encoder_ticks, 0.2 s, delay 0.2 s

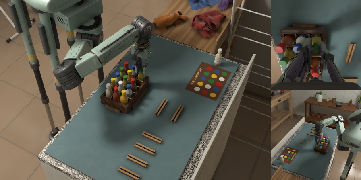R joints 58 104 -60 137 122 -99 -20, 496 71 124, 0 0 -100, 97 25 0, 18. Torso joints 613. Base. Camera 1285 -794 1273, -46 48 -74, 73 69 0
2713,3233,1361,3603,3432,926,1821,18,613,0,0,2048

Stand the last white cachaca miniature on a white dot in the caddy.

2712,3236,1369,3597,3439,921,1821,33,613,0,0,2048
